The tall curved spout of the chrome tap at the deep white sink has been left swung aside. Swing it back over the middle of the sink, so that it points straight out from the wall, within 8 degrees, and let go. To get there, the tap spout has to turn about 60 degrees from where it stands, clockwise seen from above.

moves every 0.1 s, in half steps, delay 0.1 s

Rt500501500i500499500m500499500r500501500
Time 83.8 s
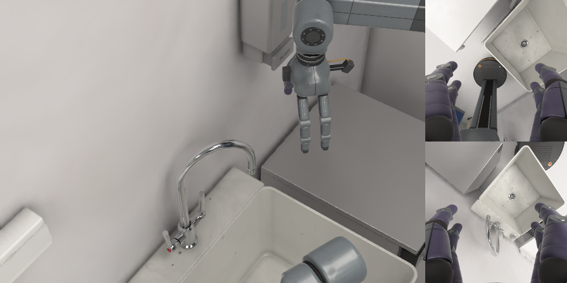C550 R540801517500600500514500401151t522413676i522587676m478587676r478413676e645750518 L538819393500600500486500599151t522588676i522412676m478412676r478588676e584768298

R496500500t500509500i500491500m500491500r500509500
R487500502499498503500t500512500i500488500m500488500r500512500
R475504503497494508500t500511500i500489500m500489500r500511500
R462506505496492511500t500508499i500490499m500490499r500510499
R452506505497492512500t500505500i500489500m500489500r500511500
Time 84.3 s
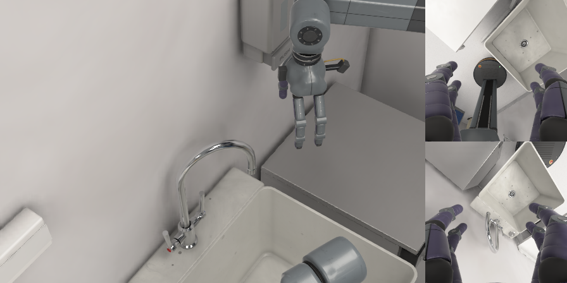C550 R534802518496600498517499402127t522426676i522573676m478573676r478427676e642752519 L538819393500600500486500599151t522588676i522412676m478412676r478588676e584768298

R444508507496490515500t500505500i500489500m500489500r500511500
R442510508497490517500t500506500i500488500m500488500r500512500
R442510508497490517500t500508500i500489500m500489500r500511500
R443512505495490518500t500508500i500489500m500489500r500511500
R443514505495490518500t500508500i500488500m500488500r500512500
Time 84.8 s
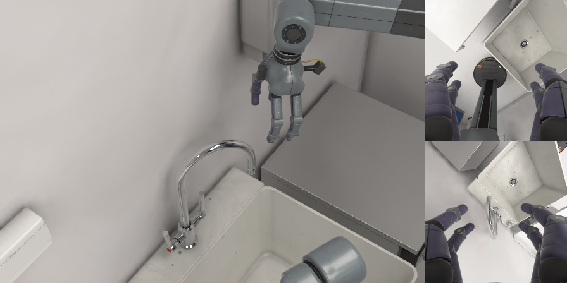C550 R517805520481598493528498404097t522438676i522555676m478555676r478446676e635757521 L538819393500600500486500599151t522588676i522412676m478412676r478588676e584768298

R443518505495488518500t500509500i500488500m500488500r500512500
R443520505497488517500t500509500i500488500m500488500r500512500
R449524505497490517500t500509500i500495500m500495500r500505500
R456526501497492517500t500509500i500495500m500495500r500505500
R471526499497494512500t500511500
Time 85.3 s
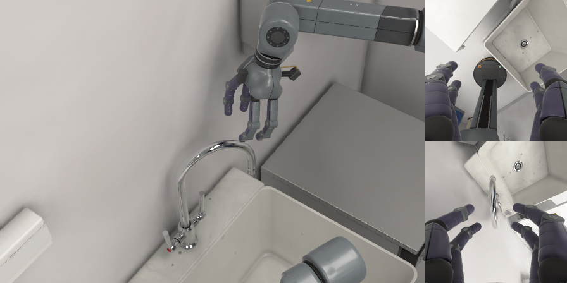C550 R502811521468594487537499407071t522452676i522542676m478542676r478458676e629763523 L538819393500600500486500599151t522588676i522412676m478412676r478588676e584768298

R483520497498496510500t500503500i500492499m500492499r500508499
R492512497t500512498i500479496m500479496r500521496
R497504499499498503500t500502500i500498500m500498500r500502500
Rt500503500i500506501m500506501r500494501
hold
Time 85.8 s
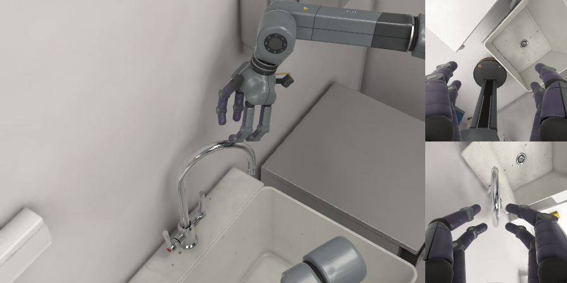C550 R501813521466593485539500408055t522460676i522534675m478534675r478466675e628766524 L538819393500600500486500599151t522588676i522412676m478412676r478588676e584768298

Ri500501500m500501500r500499500
R498506496t500509500i500488500m500488500r500512500
R494516496t500512500i500488500m500488500r500512500
R489530496t500512500i500488500m500488500r500512500
R484538494t500512500i500488500m500488500r500512500
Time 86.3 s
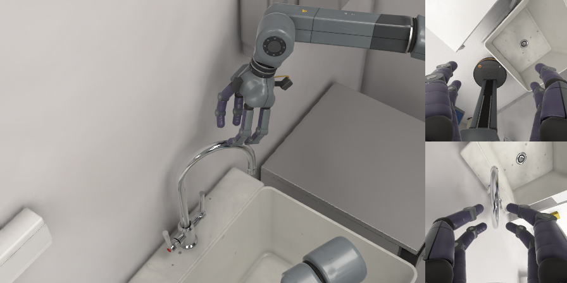C550 R499817520466593485539500408038t522470676i522528676m478528676r478472676e627767524 L538819393500600500486500599151t522588676i522412676m478412676r478588676e584768298

R481542493t500512500i500488500m500488500r500512500
R484540494t500511500i500495500m500495500r500505500
R487534495t500505500i500495500m500495500r500505500
R491524495t500500499i500497499m500498499r500503499
R494516496t500505497i500488496m500489496r500511496
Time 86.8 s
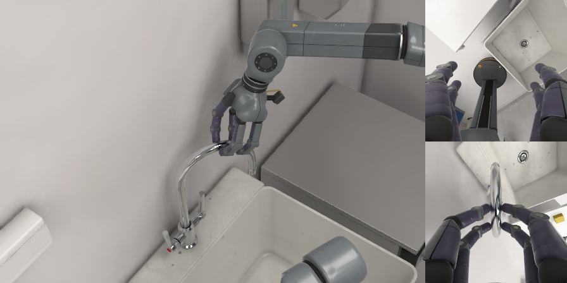C550 R495826519466593485539500408019t522481676i522519677m478519676r478481677e624768524 L538819393500600500486500599151t522588676i522412676m478412676r478588676e584768298

Rt500510496i500482493m500483493r500517493
Rt500512495i500481492m500481492r500519492
R500498500t500511496i500483493m500483493
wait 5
R502496499
R502494499
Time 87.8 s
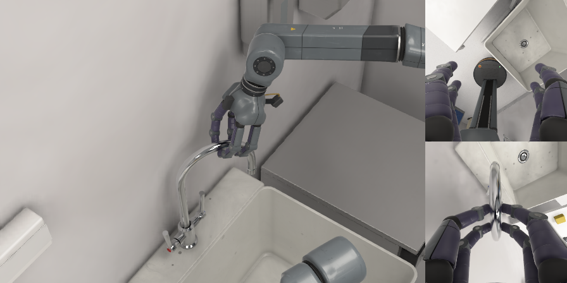C550 R495828519466593485539500408014t522483675i522516675m478516675r478483675e624769524 L538819393500600500486500599151t522588676i522412676m478412676r478588676e584768298

hold
hold
R502494495501504502500
R504494489500508500500
R508494480500516500500
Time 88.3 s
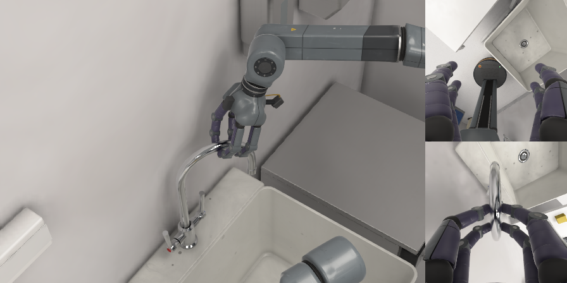C550 R495828518465593486536500407014t522483675i522516675m478516675r478483675e625768524 L538819393500600500486500599151t522588676i522412676m478412676r478588676e584768298

R509494473500522500500
R510494466500528500500
R510494460500532500500
R509494458500534500500
R506494457500534500500e501464484
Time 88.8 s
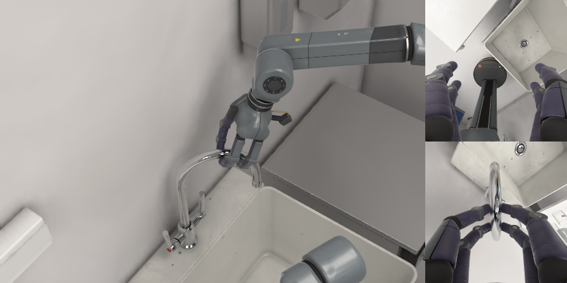C550 R497828509463593496510500400014t522483675i522516675m478516675r478483675e627761522 L538819393500600500486500599151t522588676i522412676m478412676r478588676e584768298

R502494457500534500500
R500494458500536500500
R497494457500536500500
R494494456500534500500
R491494458500534500500
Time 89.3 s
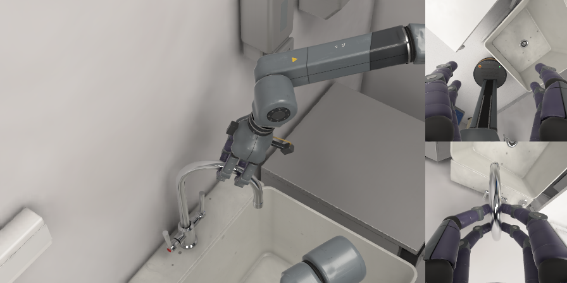C550 R496828499464593509476500403014t522483675i522516675m478516675r478483675e623749514 L538819393500600500486500599151t522588676i522412676m478412676r478588676e584768298

R490494460498534501500
R486494462499534503500
R485494463501532502500
R484494468500530500500e465484468
R487494473500526500500e468500484
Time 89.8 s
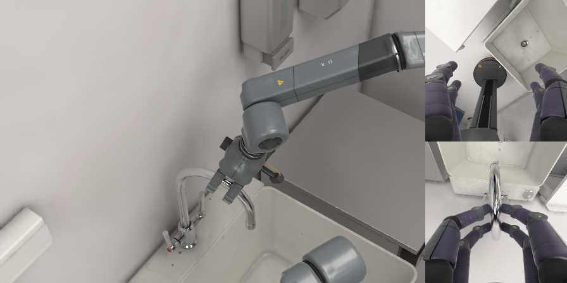C550 R493828489469593520447500415014t522483675i522516675m478516675r478483675e613740502 L538819393500600500486500599151t522588676i522412676m478412676r478588676e584768298

R491494482500518500500
R495494489500510500500
R499494494
hold
hold
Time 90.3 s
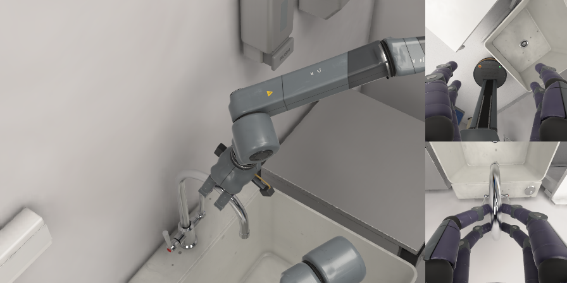C550 R491828487471593523439500421014t522483675i522516675m478516675r478483675e609739499 L538819393500600500486500599151t522588676i522412676m478412676r478588676e584768298

R505490496t500505498i500492497m500492497r500509497
R506482495t500499500i500499500m500499500r500501500
R510472493t500499500i500501500m500501500r500499500
R513460489t500498499i500502499m500502499r500498499
R521446483t500498499i500502499m500502499r500498499e520504515
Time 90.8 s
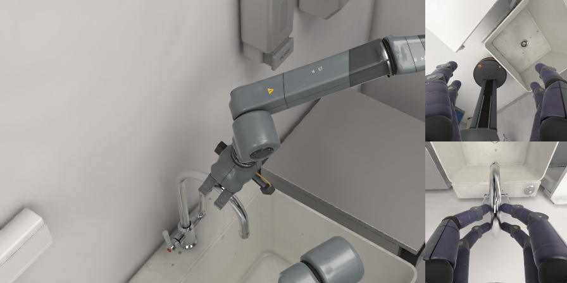C550 R492821485470593523440500420019t522480675i522518675m478518675r478480676e611738499 L538819393500600500486500599151t522588676i522412676m478412676r478588676e584768298

R526438481500500500500t500493500i500509500m500508500r500493500e523508520
R524432484t500484501i500518501m500517501r500484501 L500500500
R522428485t500477501i500524500m500524501r500477500
R522434485t500478501i500524500m500524501r500477500
R519444484t500486500m500517500
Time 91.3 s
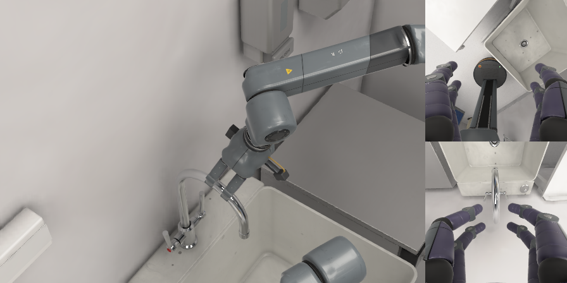C550 R498804481470593522440499420065t522457676i522541676m478541676r478459676e618736501 L538819393500600500486500599151t522588676i522412676m478412676r478588676e584768298

R513462489
R506478495
R502492499
R500498500r500499500
hold
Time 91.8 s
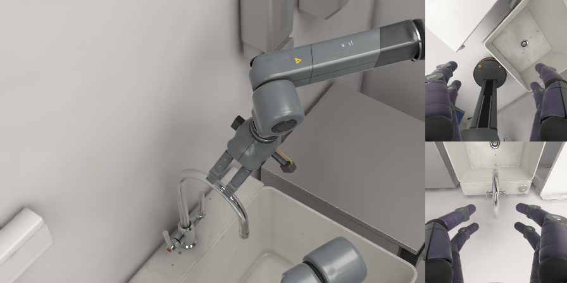C550 R500799480470593522439500420079t522451676i522549676m478550676r478451676e620734500 L538819393500600500486500599151t522588676i522412676m478412676r478588676e584768298

hold
hold
hold
hold
R500502500
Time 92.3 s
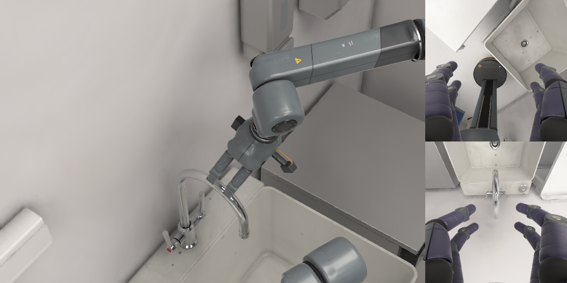C550 R500799480470593523439500420079t522451676i522549676m478550676r478451676e620734500 L538819393500600500486500599151t522588676i522412676m478412676r478588676e584768298

hold
hold
hold
hold
hold
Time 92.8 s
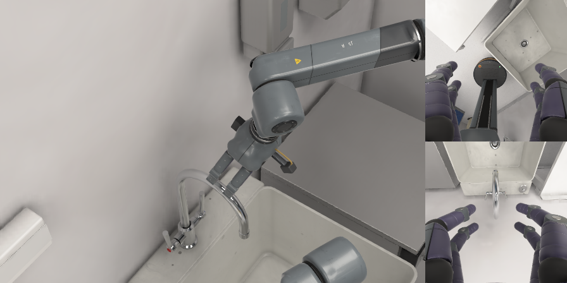C550 R500799479470593523439500420079t522451676i522549676m478550676r478451676e620734500 L538819393500600500486500599151t522588676i522412676m478412676r478588676e584768298

hold
R500500500
hold
hold
hold
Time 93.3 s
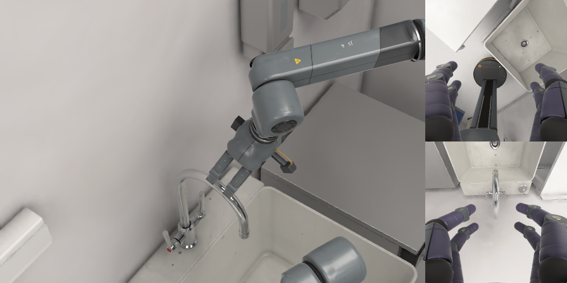C550 R500799480470593523439500420079t522451676i522549676m478550676r478451676e620734500 L538819393500600500486500599151t522588676i522412676m478412676r478588676e584768298

done
